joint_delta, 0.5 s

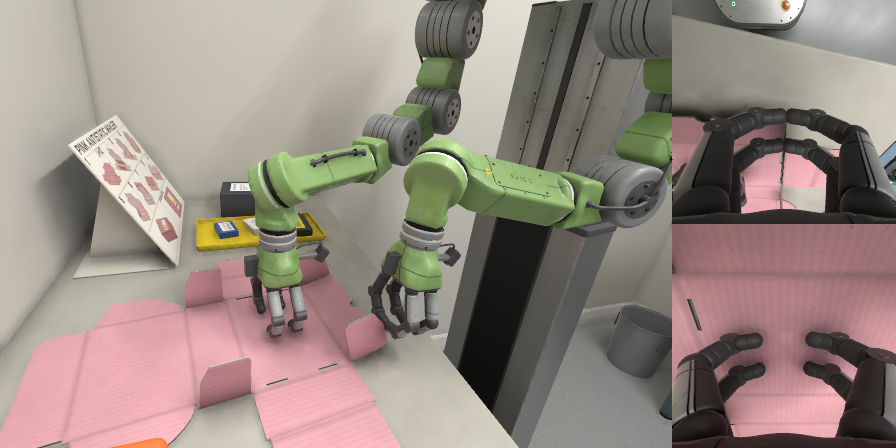R joints -22 5 55 29 34 -107 -33, 527 -11 1, 1 0 -100, 0 100 0, 42, tips 19 -28 131, 18 29 130, -18 29 131, -18 -29 131. L joints -15 -52 76 76 36 -115 -37, 376 126 42, 13 0 -99, 0 100 0, 0, tips 18 8 131, 18 -5 130, -18 -6 131, -18 6 130. Torso joints 776. Base. Camera 692 486 410, -44 -81 -39, -89 45 7

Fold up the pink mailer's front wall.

R501504480496494517489505t500498502i500503504m500504503r500497503 L540744565195647311580500t500498499i500503498m500503498r500497499 T499 B500500500
